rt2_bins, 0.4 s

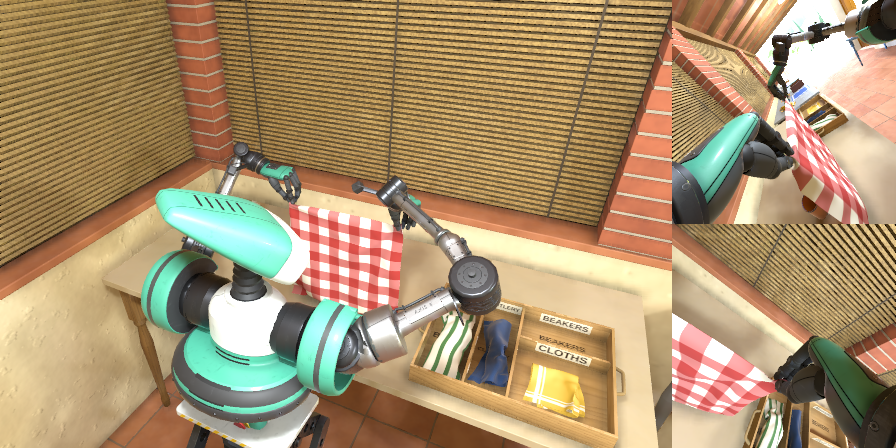R 532 -167 1193, 15 1 -99, 99 -1 15, 0, tips 13 38 125, 21 49 125, 4 50 126, -13 47 122, -28 49 109. L 531 188 1191, 0 -46 -89, 0 89 -46, 0, tips 12 -37 125, 21 -48 125, 4 -48 125, -13 -47 121, -28 -49 110. Base. Camera -561 -501 1915, 76 37 -54, 43 -90 -1

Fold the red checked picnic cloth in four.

0 108 128 108 129 140 128 255 128 128 128 128 128 128 128 128 128 128 128 128 128 128 128 109 128 108 132 126 127 255 128 128 128 128 128 128 128 128 128 128 128 128 128 128 128 128 128 128
